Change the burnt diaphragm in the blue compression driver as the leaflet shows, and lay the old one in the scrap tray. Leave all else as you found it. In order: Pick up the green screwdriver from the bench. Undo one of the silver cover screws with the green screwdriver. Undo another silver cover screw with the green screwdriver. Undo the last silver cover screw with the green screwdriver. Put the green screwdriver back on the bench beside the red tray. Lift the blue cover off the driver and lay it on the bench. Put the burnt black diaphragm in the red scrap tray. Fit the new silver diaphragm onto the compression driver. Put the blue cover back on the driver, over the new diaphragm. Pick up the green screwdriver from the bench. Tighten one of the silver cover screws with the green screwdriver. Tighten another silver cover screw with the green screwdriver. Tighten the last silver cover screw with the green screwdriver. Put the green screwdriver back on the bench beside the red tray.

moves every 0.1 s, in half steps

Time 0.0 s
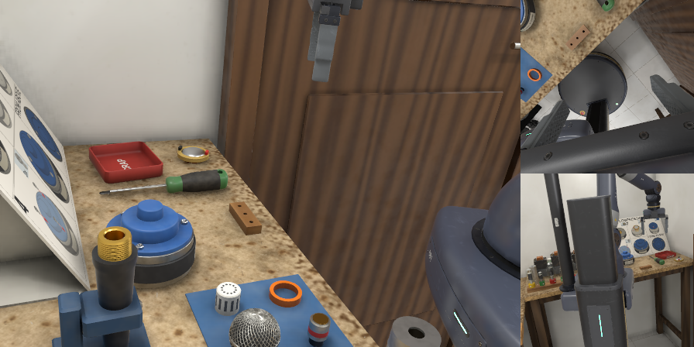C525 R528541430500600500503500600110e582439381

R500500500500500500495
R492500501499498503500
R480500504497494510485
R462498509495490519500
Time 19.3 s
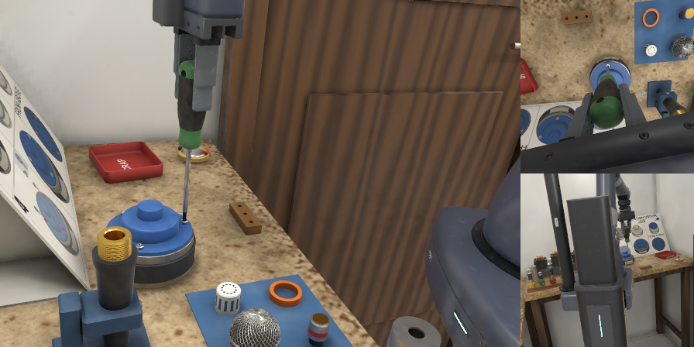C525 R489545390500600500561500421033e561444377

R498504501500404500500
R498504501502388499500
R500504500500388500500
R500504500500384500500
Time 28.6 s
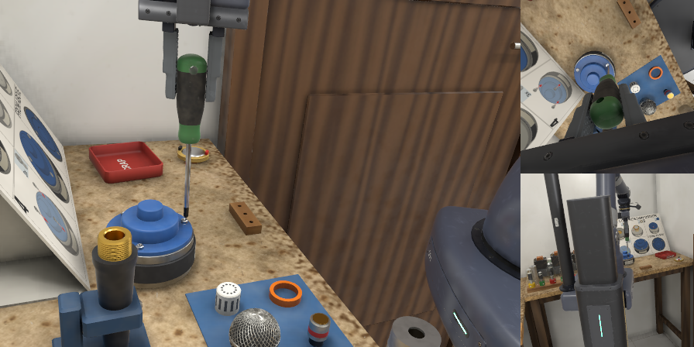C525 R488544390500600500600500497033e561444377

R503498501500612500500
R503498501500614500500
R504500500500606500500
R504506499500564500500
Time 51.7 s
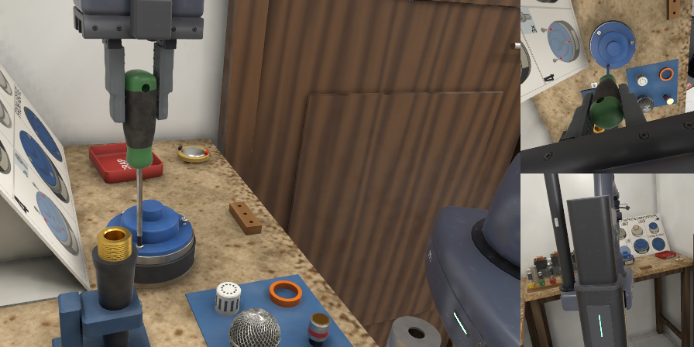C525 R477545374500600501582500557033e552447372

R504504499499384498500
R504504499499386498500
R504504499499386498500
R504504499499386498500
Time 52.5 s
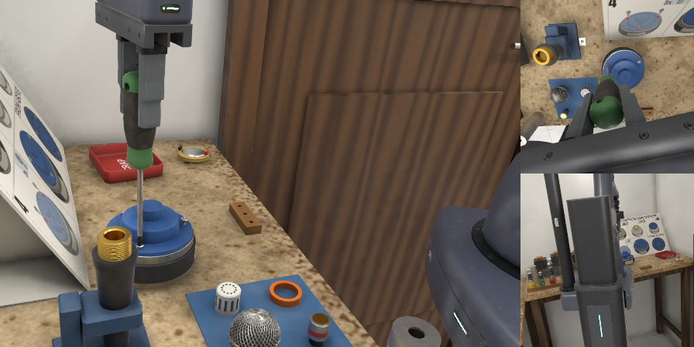C525 R478545373499600500432500573033e553447372

R504502500501386497500
R505502502501386497500
R506502504499386498500
R506504504499384498500
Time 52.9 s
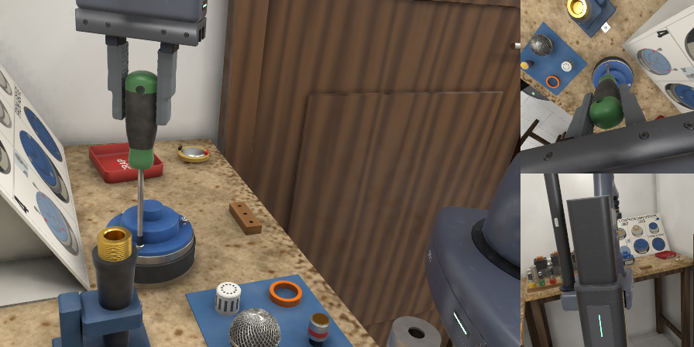C525 R478545373499600500400499496033e553447372

R504502505501384497500
R503502503502392499500
R503496503502432499500
R503488503502484499500
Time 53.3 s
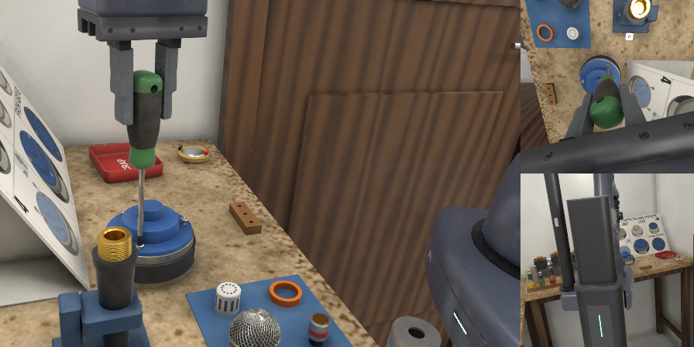C525 R479545373500600500426499433033e553447372

R503488501502542499500
R500494500500588500500
R499498498500608500500
R500498500500612500500
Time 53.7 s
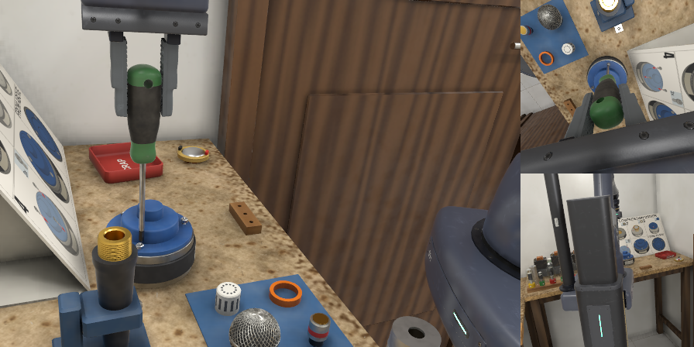C525 R478543373500600500402500480033e554447372

R500500500500612500500
R500500500500612500500
R498498501500610500500
R498498501501612502500
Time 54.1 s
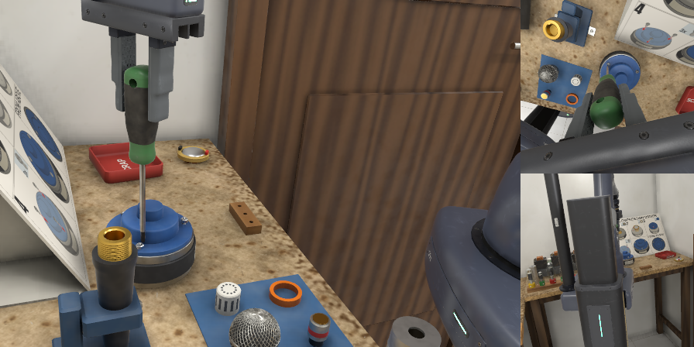C525 R478543373500600500420500561033e553447372

R498498501501614502500
R501498502500614500500
R501498502500614500500
R499498503500612500500
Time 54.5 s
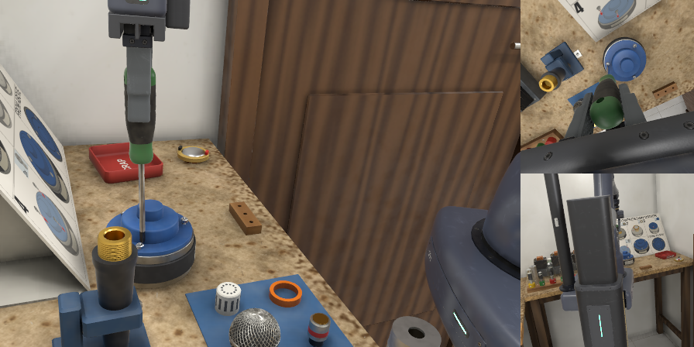C525 R478543373500600500494500600033e553447372

R499498503501612502500
R501500504501610502500
R503498503500610500500
R501498504500612500500
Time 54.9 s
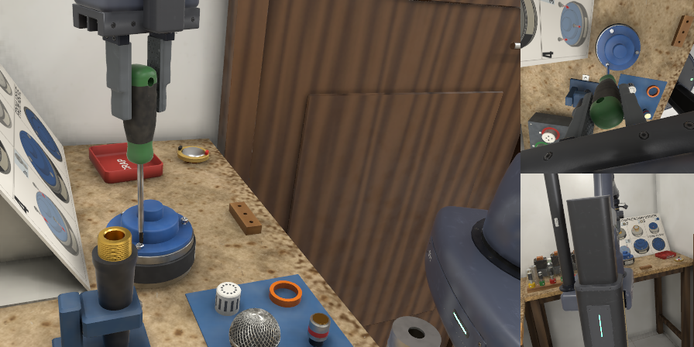C525 R477543373500600500572500570033e553447372

R501498504501612502500
R503498503501614502500
R505498502500614500500
R503500503500612500500
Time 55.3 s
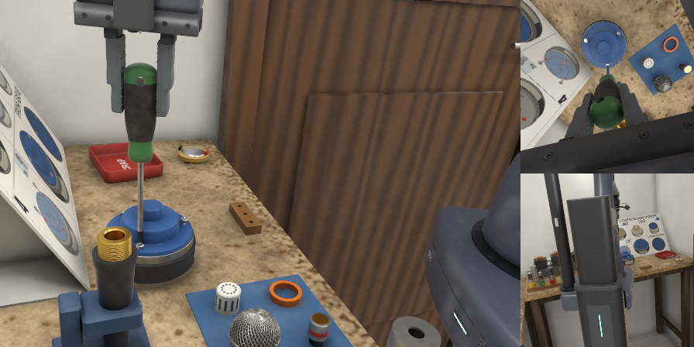C525 R478543374500600500600500492033e553447372

R503500501501614502500
R504500500501606502500
R504504500500564500500
R503512501
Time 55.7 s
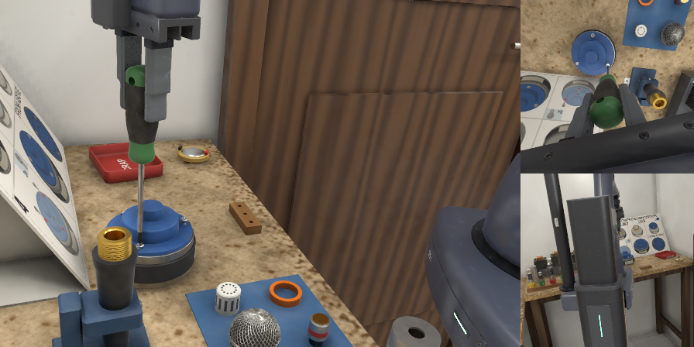C525 R478544374500600500570500429033e553447372

R503510501500504500500
hold
hold
hold
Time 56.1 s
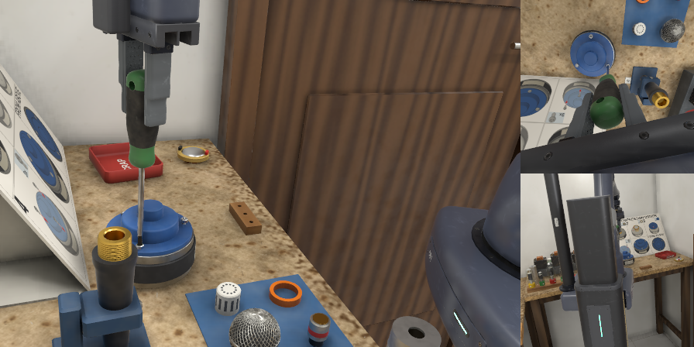C525 R478545374500600500569500428033e553447372

R500504500500450500500
R498504501500404500500
R497504499499388498500
R497504499499388498500
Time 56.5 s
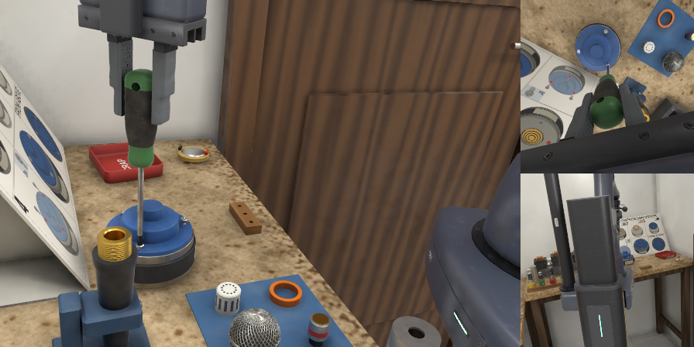C525 R478545374500600500597500475033e552447372

R499504498500384500500
R501504497498382501500
R501504497499386498500
R501504497499384498500
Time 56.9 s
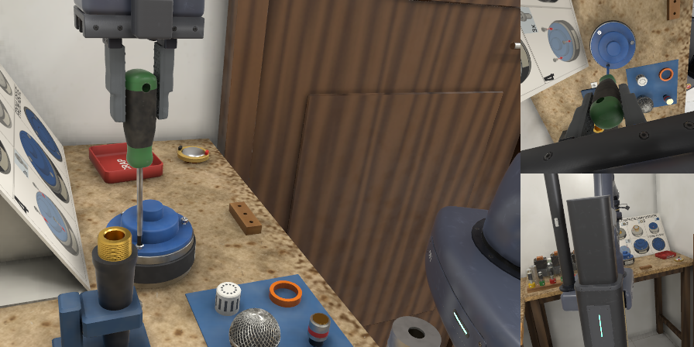C525 R477545374500600501582500557033e552447372

R502504499499386498500
R504504499497386499500
R504504499499386498500
R504504499499386498500
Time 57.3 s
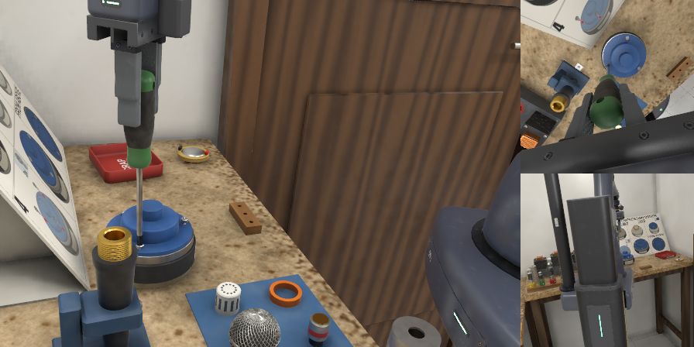C525 R477545373499600500511500599033e552447372

R504504499499384498500
R506504498499386498500
R506504500499384498500
R506504500499386498500
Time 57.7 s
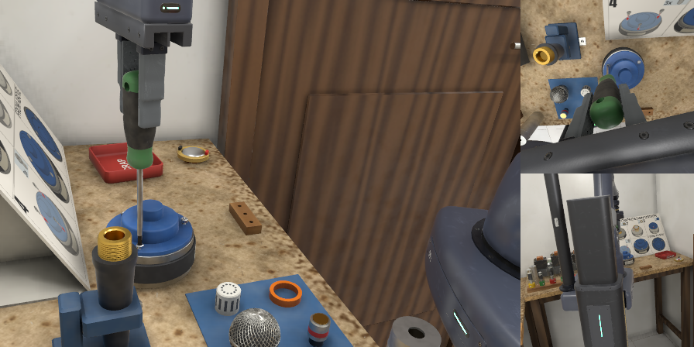C525 R478545373499600500431500572033e553447372

R504504500501386497500
R505504502501386497500
R505504502499388498500
R506504504499386498500
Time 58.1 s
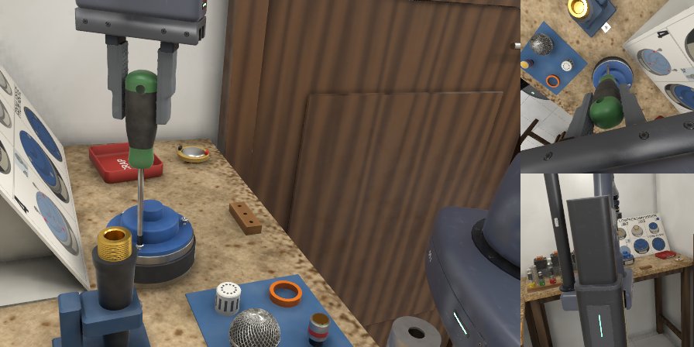C525 R478545373499600500400499496033e553447372

R503504503502386499500
R503502503502392499500
R503496503502432499500
R503490503500484500500
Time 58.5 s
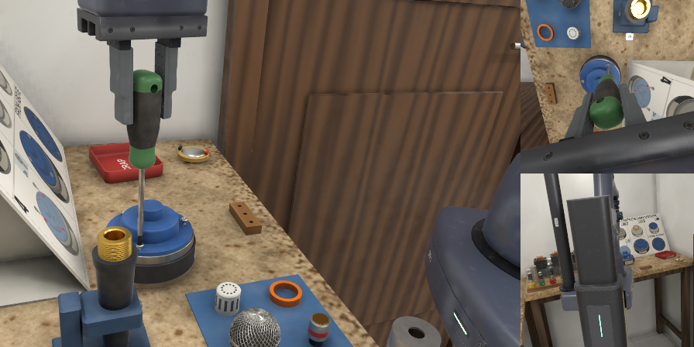C525 R479545373500600500426500432033e554447372

R501488502500542500500
R500494500500590500500
R499498498500606500500
R499500498500612500500
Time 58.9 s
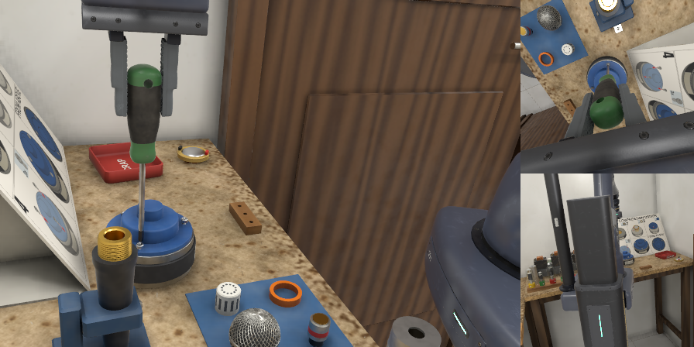C525 R478543373500600500402500480033e554447372

R499500498500612500500
R500498500500612500500
R500498500500610500500
R501498502500614500500
